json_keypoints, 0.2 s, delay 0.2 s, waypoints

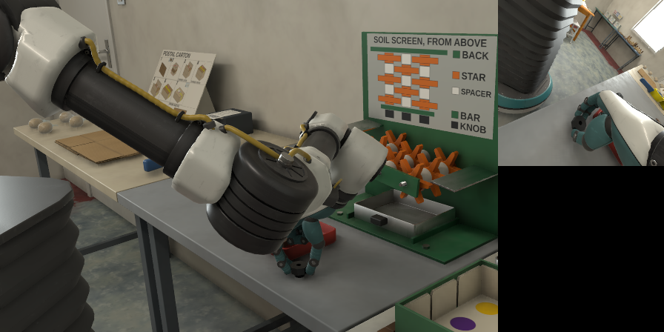R 346 -408 19, 0 0 -100, 11 99 0, 23, tips 15 29 124, 24 66 125, 7 67 125, -10 40 64, -21 39 57. Base. Camera -504 -651 480, 89 34 -30, 33 -94 -8
{"arm": {"points": [345.9, -407.9, 139.0, 343.5, -428.9, 19.0, 348.0, -386.5, 19.0], "thumb": [15.3, 28.6, 124.1], "index": [24.1, 65.7, 125.0], "middle": [6.5, 66.8, 125.3], "ring": [-9.7, 40.0, 63.8], "little": [-20.9, 38.9, 57.0]}, "base": [0.0, 0.0, 0.000]}

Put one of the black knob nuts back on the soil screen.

{"arm": {"points": [346.0, -398.7, 163.2, 355.2, -425.7, 45.8, 356.9, -398.2, 42.9], "thumb": [17.3, 49.6, 117.2], "index": [21.9, 55.7, 122.1], "middle": [6.2, 56.8, 121.5], "ring": [-9.6, 40.1, 59.3], "little": [-20.8, 39.4, 54.2]}, "base": [-0.1, 0.0, 0.000]}
